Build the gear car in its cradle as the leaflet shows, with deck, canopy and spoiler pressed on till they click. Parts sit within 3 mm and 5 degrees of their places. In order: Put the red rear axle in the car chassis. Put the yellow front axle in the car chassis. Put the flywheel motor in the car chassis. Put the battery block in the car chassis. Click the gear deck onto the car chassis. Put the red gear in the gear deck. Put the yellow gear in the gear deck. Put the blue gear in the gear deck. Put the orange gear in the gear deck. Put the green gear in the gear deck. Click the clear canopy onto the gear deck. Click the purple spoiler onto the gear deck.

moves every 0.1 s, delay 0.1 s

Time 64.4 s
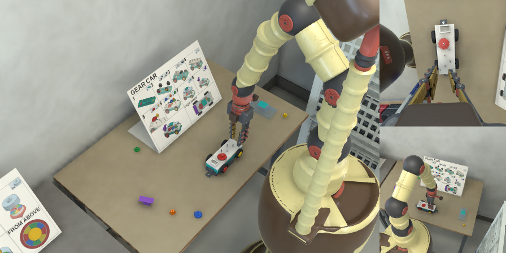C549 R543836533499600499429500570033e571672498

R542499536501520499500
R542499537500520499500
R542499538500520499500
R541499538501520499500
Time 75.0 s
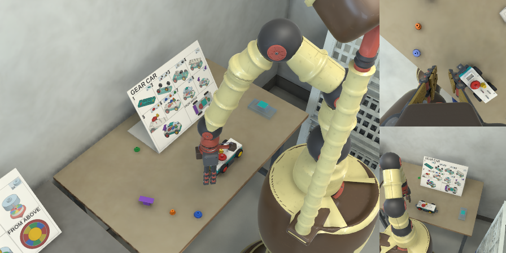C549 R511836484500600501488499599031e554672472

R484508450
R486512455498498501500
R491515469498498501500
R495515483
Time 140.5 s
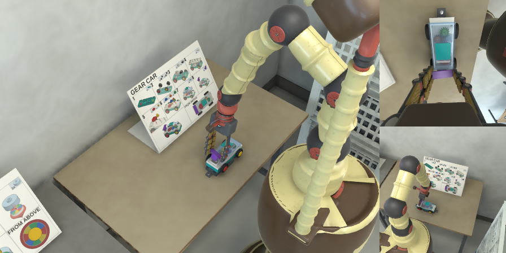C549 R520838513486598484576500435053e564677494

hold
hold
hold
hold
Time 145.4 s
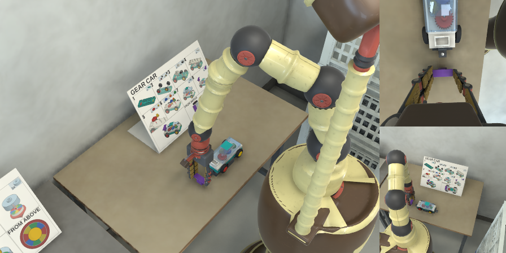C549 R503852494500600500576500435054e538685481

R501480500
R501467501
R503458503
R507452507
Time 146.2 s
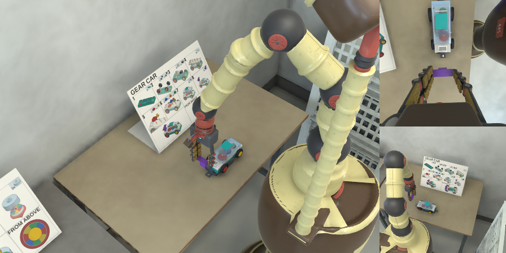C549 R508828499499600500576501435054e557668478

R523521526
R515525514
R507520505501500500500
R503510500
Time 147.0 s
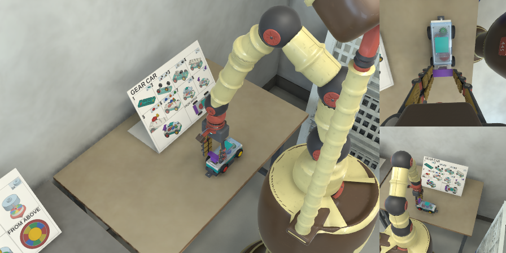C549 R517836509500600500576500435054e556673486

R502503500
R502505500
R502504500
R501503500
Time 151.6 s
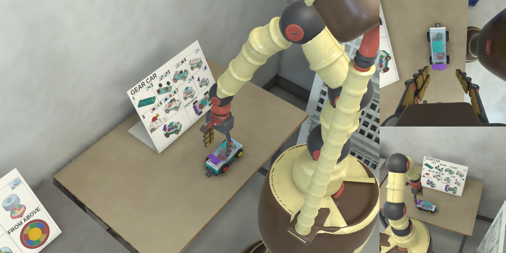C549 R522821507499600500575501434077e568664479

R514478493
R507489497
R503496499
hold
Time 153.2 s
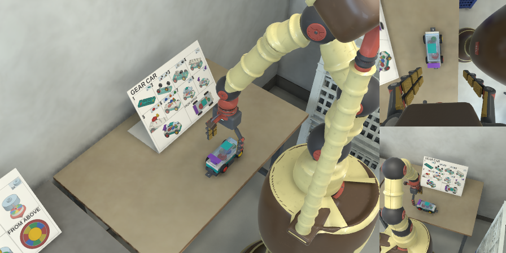C549 R526813504500600500575500434110e578659473

hold
hold
hold
hold
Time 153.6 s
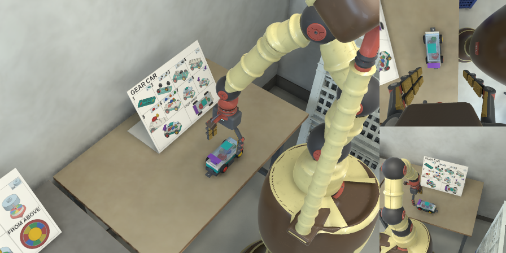C549 R526813504500600500575500434110e578659473

done
